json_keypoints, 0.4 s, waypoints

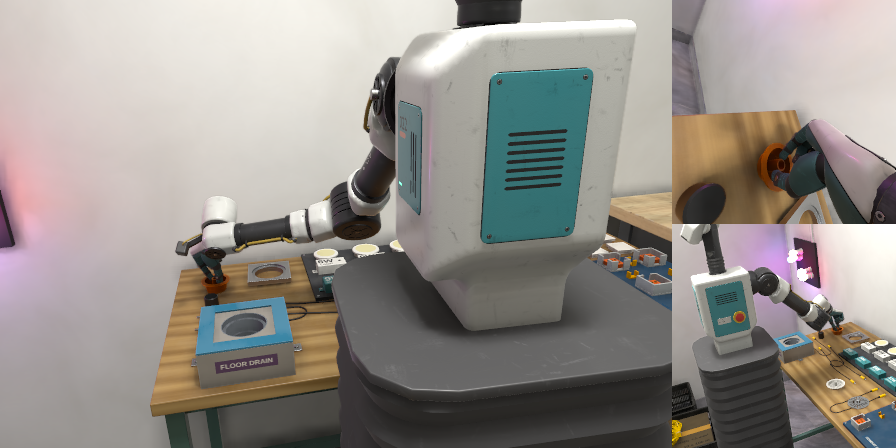R 382 -653 854, -19 -17 -97, 66 -75 0, 8, tips 15 30 124, 15 63 125, 6 44 75, -10 40 66, -22 39 59. Base. Camera 217 497 1384, -12 -93 -34, -99 14 -4
{"arm": {"points": [405.0, -632.6, 970.2, 372.6, -642.6, 854.2, 391.3, -663.5, 854.2], "thumb": [15.2, 30.2, 124.5], "index": [15.3, 62.9, 125.1], "middle": [6.3, 43.6, 74.5], "ring": [-9.9, 40.0, 66.2], "little": [-21.7, 39.3, 59.1]}, "base": [0.0, 0.0, 0.000]}

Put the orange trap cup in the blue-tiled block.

{"arm": {"points": [404.4, -632.9, 969.8, 374.7, -645.9, 853.8, 388.0, -660.9, 853.8], "thumb": [15.2, 36.2, 124.5], "index": [15.3, 58.9, 125.1], "middle": [6.2, 43.3, 73.6], "ring": [-9.7, 40.2, 65.7], "little": [-21.5, 39.3, 59.1]}, "base": [-0.1, 0.0, 0.000]}
